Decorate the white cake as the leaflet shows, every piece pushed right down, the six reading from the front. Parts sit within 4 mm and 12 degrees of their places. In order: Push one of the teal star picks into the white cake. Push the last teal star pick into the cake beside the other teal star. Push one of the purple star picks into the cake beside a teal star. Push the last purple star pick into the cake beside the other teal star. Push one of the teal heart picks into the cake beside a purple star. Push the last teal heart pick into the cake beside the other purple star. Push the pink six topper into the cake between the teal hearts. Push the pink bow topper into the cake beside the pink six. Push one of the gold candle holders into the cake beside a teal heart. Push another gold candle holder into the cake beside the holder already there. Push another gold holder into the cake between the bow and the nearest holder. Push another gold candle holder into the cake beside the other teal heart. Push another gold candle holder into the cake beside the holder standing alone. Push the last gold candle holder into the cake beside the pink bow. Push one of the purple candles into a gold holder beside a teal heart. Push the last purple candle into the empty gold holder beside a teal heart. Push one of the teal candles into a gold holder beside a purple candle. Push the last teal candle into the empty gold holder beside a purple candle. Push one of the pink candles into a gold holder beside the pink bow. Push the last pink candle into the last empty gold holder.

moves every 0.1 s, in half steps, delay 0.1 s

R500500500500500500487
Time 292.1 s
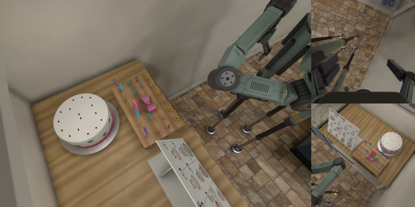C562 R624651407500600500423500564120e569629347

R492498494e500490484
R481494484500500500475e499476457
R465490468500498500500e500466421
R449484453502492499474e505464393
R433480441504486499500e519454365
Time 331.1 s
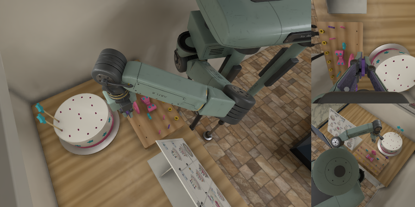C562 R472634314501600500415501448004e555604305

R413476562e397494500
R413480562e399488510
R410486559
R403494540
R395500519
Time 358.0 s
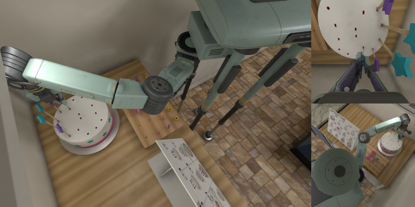C562 R409634326489598518415500448004e500605314

R500510500
R500510500
R500510500
R500510500
R500512500
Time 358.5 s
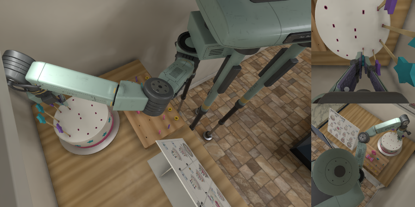C562 R409637326489598518415500447004e500607313

R500512500
R500510500
R500508500
R501510502
R500510500
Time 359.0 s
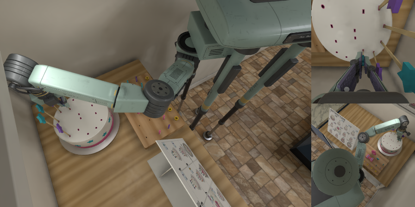C562 R409640326489598518415500447004e501608312

R500510500
R500510500
R500510500
hold
hold
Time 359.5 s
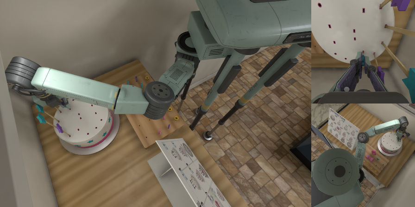C562 R409642326489598518415500447004e501609311

hold
hold
hold
R500504500
hold
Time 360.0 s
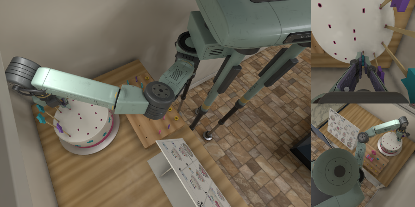C562 R409642326489598518415500447004e501609311

hold
hold
hold
hold
hold
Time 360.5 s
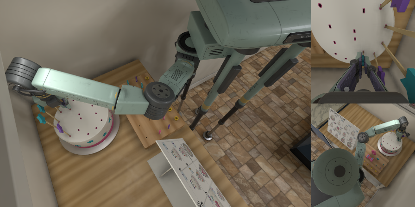C562 R409642326489598518415500447004e501609311

hold
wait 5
R498502501500500500512
hold
R500500500
hold
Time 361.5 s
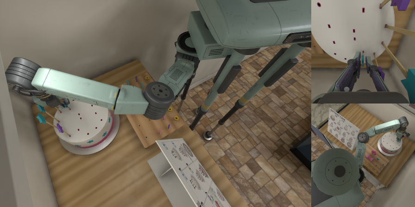C562 R408643326489598518415500447014e501609311

R500496500
R500484500
R502468499
R509454504
R519452510
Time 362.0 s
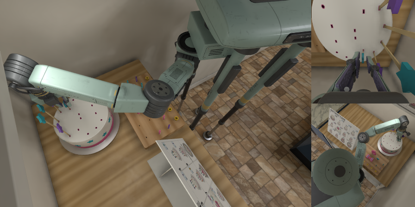C562 R409639326489598518415500447018e501608312

R544472519
R570496529
R588514537493500496500e578486474
R598524543487500491503e576478482
R603530546482502486500
